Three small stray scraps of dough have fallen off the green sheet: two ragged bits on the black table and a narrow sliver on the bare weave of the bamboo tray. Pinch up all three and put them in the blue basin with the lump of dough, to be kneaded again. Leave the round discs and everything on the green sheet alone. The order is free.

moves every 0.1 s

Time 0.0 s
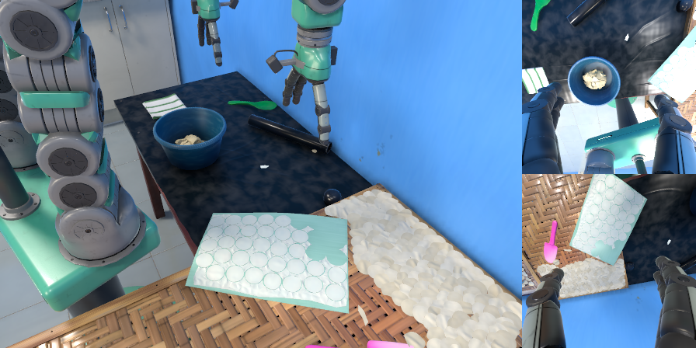C540 R527597405500600500466500594126t500425646i512574647m488574647e468509390 L470602500500600500534500406126t500575645i512426647m488426647e412517481

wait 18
L501501500t500499500i500501500m500501500
L504507499t500494500i500506500m500506500
L508515498500501500500t500488500i500512500m500512500
L513524497500502500500t500489500i500511500m500511500
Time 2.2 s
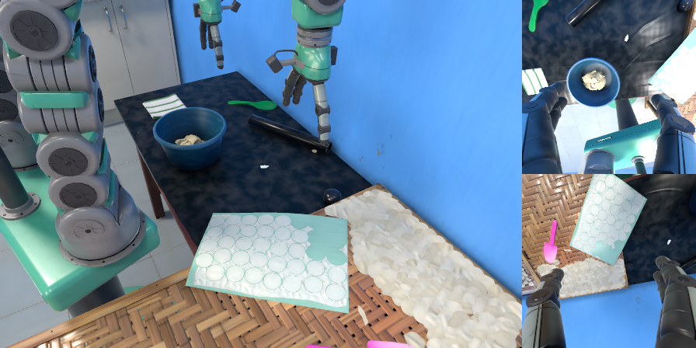C540 R527597405500600500466500594126t500425646i512574647m488574647e468509390 L472605500500600500534500406119t500569646i512433647m488433647e414519481

L518532496500503500500t500491500i500511500m500511500
L522539496500503500500t500493500i500511500m500511500
L525543495500504499500t500494500i500511500m500511500
L526544494500504499500t500494500i500511500m500511500
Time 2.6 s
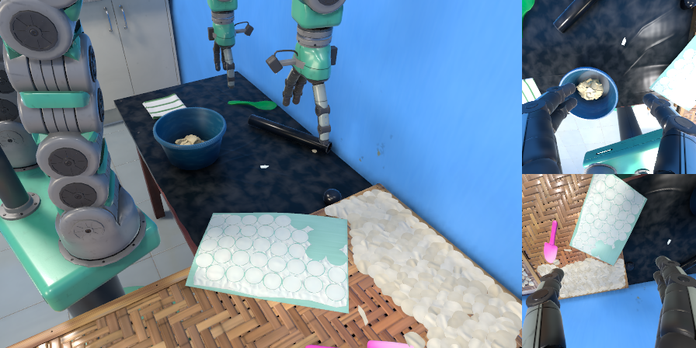C540 R527597405500600500466500594126t500425646i512574647m488574647e468509391 L481621498499600500529500404094t500558646i512447647m488447647e425528481

L526545494500504499500t500494500i500511497m500511497
L525545495500504499500t500493500i500511493m500511493
L526545495501503499500t500492500i500512487m500512487
L524546495501503499500t500491497i500512487m500512487
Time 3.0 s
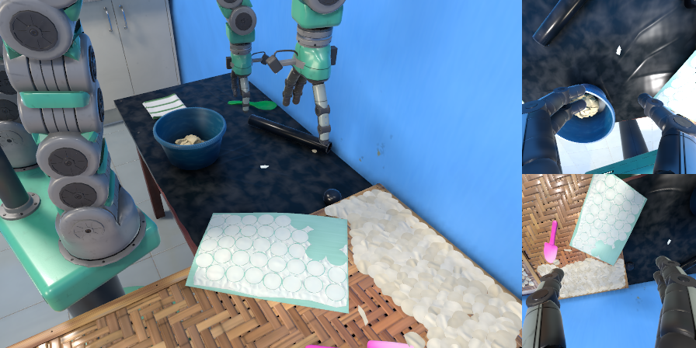C540 R527597405500600500466500594126t500425646i512574647m488574647e468509391 L492641495499600500524500403070t500550646i512462640m488462640e438541482

L523545495500504499500t500491494i500511491m500511491
L522547495500504499500t500491490i500510496m500510496
L521547495500504498500t500490488i500509499m500509499
L518548496500504498500t500489489i500506499m500506499
